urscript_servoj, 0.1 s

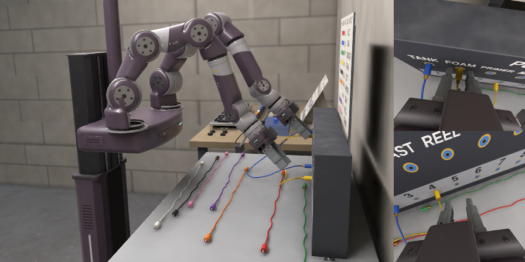R joints -23 26 40 95 50 -31 -21, 537 -83 123, 69 -13 -71, -18 -98 1, 29. L joints -15 31 23 97 48 -20 -38, 599 102 181, 71 7 -71, 1 -100 -9, 29. Torso joints 782. Base. Camera 622 -1364 510, -27 94 -21, 96 27 -3
servoj([-0.3992, 0.4617, 0.6968, 1.6587, 0.8771, -0.5337, -0.3707]) # right
rq_move(176) # right
servoj([-0.2648, 0.5348, 0.4016, 1.6862, 0.8389, -0.3469, -0.6691]) # left
rq_move(176) # left
set_torso([0.782])
set_base([0.000, 0.000, 0.0000])

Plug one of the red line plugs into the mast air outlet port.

servoj([-0.3615, 0.4940, 0.6709, 1.6717, 1.0212, -0.5780, -0.3875]) # right
set_base([0.000, 0.000, -0.0001])
